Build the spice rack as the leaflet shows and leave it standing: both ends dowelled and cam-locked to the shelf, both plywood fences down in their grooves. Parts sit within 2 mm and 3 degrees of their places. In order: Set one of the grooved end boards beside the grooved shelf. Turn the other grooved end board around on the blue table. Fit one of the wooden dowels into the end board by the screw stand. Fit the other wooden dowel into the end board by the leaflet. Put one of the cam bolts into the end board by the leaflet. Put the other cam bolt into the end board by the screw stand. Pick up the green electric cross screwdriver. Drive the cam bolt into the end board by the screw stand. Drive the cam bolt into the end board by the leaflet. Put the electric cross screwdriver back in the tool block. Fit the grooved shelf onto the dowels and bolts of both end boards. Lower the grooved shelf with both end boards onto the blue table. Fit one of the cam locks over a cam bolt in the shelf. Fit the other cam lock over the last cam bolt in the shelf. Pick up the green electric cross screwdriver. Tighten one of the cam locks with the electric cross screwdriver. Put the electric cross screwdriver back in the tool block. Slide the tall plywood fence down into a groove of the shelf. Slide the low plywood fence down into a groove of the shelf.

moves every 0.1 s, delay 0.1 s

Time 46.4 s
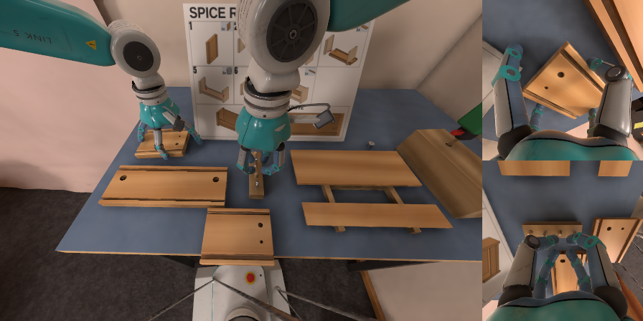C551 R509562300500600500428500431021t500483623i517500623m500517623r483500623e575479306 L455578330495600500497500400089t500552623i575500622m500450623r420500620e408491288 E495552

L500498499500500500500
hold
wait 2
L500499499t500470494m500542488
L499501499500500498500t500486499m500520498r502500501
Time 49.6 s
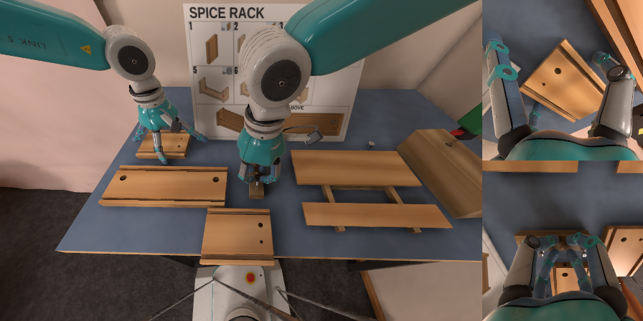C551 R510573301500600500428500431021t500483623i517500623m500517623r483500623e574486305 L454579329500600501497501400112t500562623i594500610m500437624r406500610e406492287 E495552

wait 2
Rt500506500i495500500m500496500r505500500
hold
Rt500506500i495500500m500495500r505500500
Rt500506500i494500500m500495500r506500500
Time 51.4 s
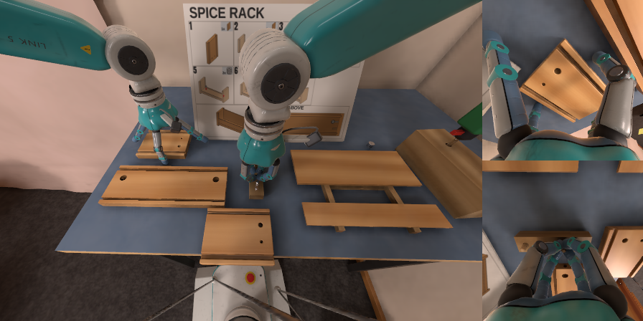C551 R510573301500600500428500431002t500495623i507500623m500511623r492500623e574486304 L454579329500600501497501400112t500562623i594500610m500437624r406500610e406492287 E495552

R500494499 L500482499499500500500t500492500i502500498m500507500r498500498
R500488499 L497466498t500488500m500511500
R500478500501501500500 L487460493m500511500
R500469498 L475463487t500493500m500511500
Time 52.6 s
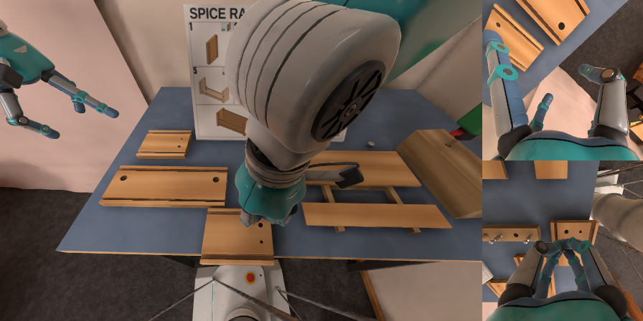C551 R509565276500600500427500432002t500495623i507500623m500510623r492500623e571484305 L418546314500600500498500400055t500538623i594500611m500470624r406500611e371467268 E495552

Ri485502491m499482490r517502490 L488492494t500488500m500513500
Ri485502490m499482489r517502490 L496497498t500488500m500512500
R500499500i485502490m499482489r517502490 Lt500488500m500506499
R500499500i485502490m499482489r517502489 Lt500488500m500506499
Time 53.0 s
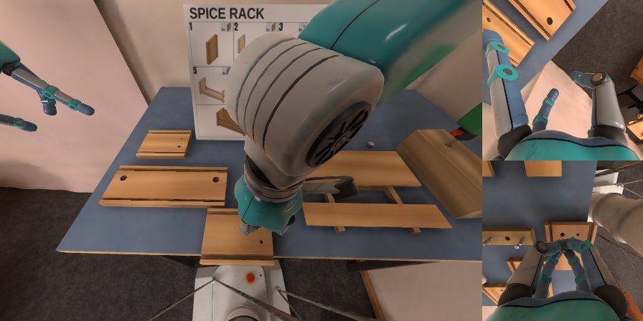C551 R509568275500600500427500432002t500495623i507500623m500510623r492500623e570487304 L413544312500600500498500400026t500523623i594500611m500484624r406500611e366463262 E495552

Ri485502491m499482490r517502490 Lt500497498i502500498m500507497
Ri485502491m499482490r517502490 Lt500490494i500500499m500520490r499500499
Ri485502491m499482489r517502490 Lt500498499i502500498m500502499r497500498
Ri485502491m499482489r517502490 Lt500489496i501500499m500511493r499500499
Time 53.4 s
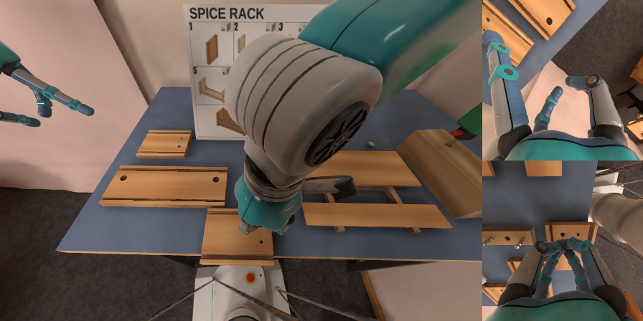C551 R509568275500600500427500432002t500495623i507500623m500510623r492500623e570487304 L413544312500600500498500400004t500513620i593500612m500495619r407500611e366463262 E495552

Rt500510495i485502491m499482489r517502490 Lt500483491i499500500m500517486r501500501
Ri485502491m499482489r517502490 Lt500502503i504500497m500493505r498500498
R500500499t500513492i480502487m499477485r521502486 Lt500505503i503500497m500494505r500500499
R502504500t500523482i468502472m499465469r533502470 Lt500505503i506500495m500489506r498500498
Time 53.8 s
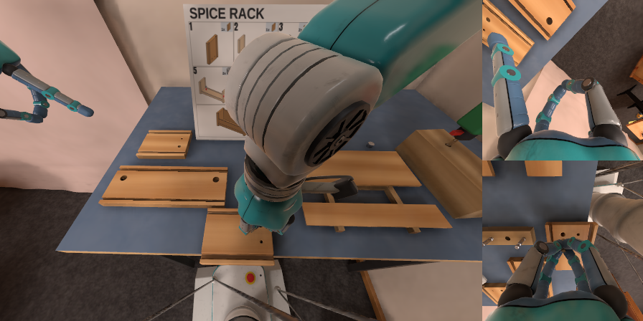C551 R509568275500600500427500432002t500495623i507500623m500510623r492500623e570487304 L413544312500600500498500400000t500509621i591500613m500497619r405500610e367463262 E495552

R504509500t500530472i461501457m499458454r540501455 Lt500502502i503500497m500494503r497500497
R503509499i461501457m499458453r540501455 Lr497500497
R501506499t500527475i462501458m499457452r539501456 Li502500498r497500497
Rt500526476i463502458m499457452r538502457 Lr497500497
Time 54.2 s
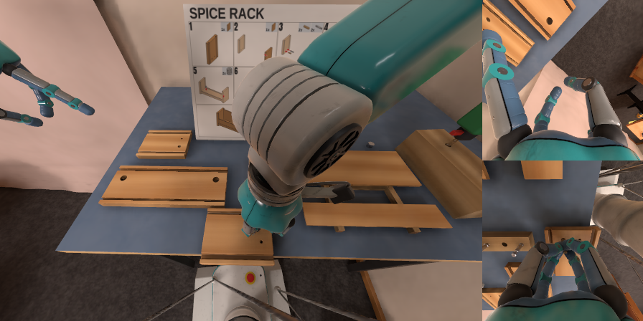C551 R510571275500600500427500432001t500498621i505500622m500512623r494500622e570489303 L413544312500600500498500400010t500512623i594500610m500489623r407500611e366463262 E495552

Ri462502458m499457452r538502457
Rt500528473i462500457r538502458
Rr538502459
R500499499r539500456
R500502499
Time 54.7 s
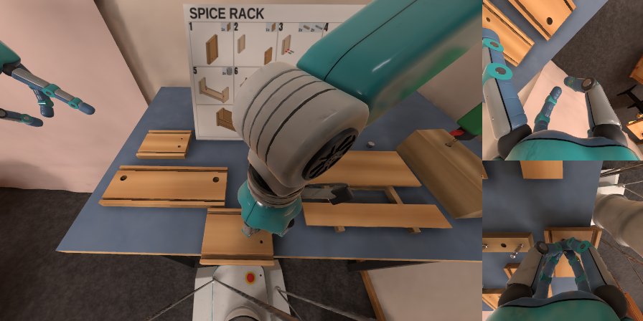C551 R510572276500600500427500432001t500497621i506500622m500511623r494500622e570490303 L413544312500600500498500400010t500512624i596500609m500489623r407500611e367463262 E495552

R500505499
R500505499
R500505499
R500506499
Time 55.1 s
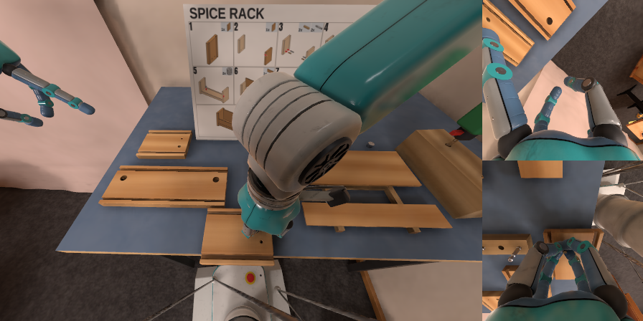C551 R510574276500600500427500432001t500497621i506500622m500511623r494500622e570491303 L413544312500600500498500400010t500512624i596500609m500489623r407500611e366463262 E495552

R500507499
R500508499
Rm500458455 L500499500
hold
R500508499
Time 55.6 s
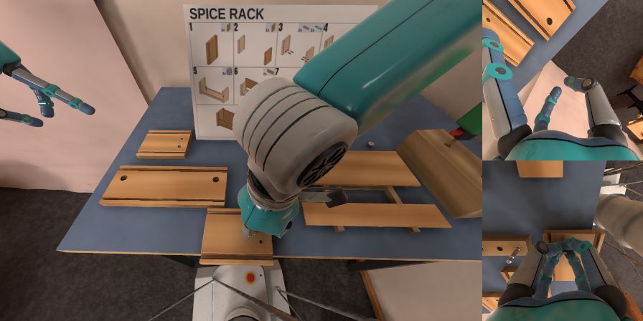C551 R510574276500600500427500432001t500497621i506500622m500511623r494500622e570492303 L413544312500600500498500400010t500512624i596500609m500489623r407500611e366463262 E495552

hold
R500508499
hold
R500508499
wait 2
R500499500500500500500t500516489i476500482m500473482r524500482
Rt500499500i499500500m500499500r501500500
Rt500499500i501500500m500501500r499500500
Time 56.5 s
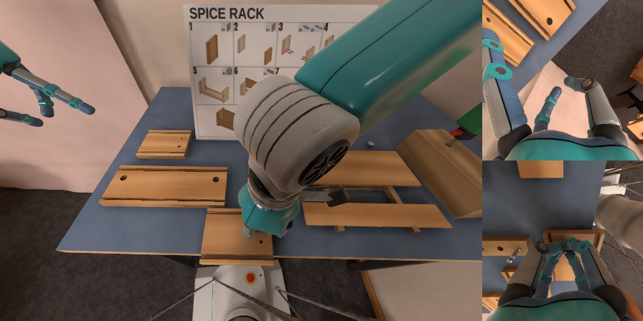C551 R510574276500600500427500431002t500496622i507500622m500512624r493500622e571491303 L413544312500600500498500400010t500512624i596500609m500489623r407500611e367463262 E495552

R500501499t500498499i502500499m500502499r498500499
Rt500497499i503500499m500502499r497500499
Rt500490500i507500500m500506499r492500500
Rt500489502i509500501m500507500r491500501
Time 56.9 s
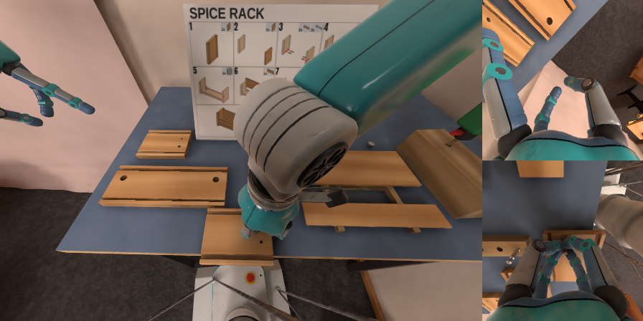C551 R510575276500600500427500432007t500493621i510500622m500514623r491500622e570492303 L413544312500600500498500400010t500512624i596500609m500489623r407500611e367463262 E495552

Rm500508500r493500501
R500496499i504500501m500505500
R501481500
R503467504m500498500
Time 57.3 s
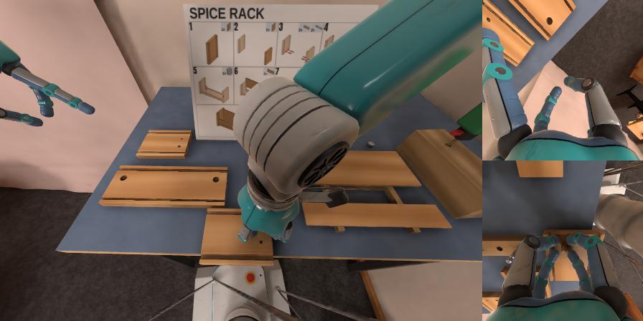C551 R510573276500600500427500431024t500483623i517500623m500521623r483500623e570491303 L413544312500600500498500400010t500512624i596500609m500489623r407500611e367463262 E495552

R510466517499500499500m500496500
R515473531498499499500
R505484544499499499500
R491492553500500499500
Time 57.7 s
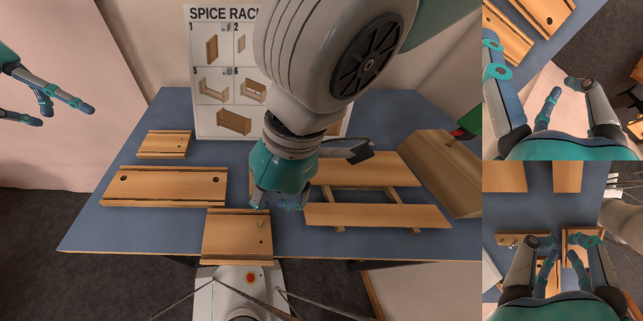C551 R514561286501600499428500431022t500483623i518500623m500518623r483500623e577481306 L413544312500600500498500400010t500512624i596500609m500489623r407500611e366463262 E495552

R487498556
R490501555501500501500
R496503544501500502500
R500503529501500502500
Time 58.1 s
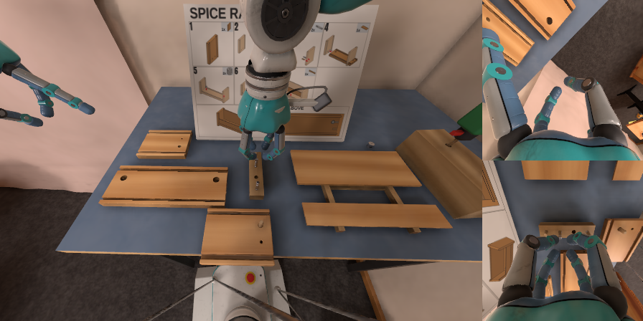C551 R510560310501600499427500431021t500483623i518500623m500518623r483500623e576477307 L413544312500600500498500400010t500512624i596500609m500489623r407500611e367463262 E495552

R500501516
R499499506
R499499501
R500499500
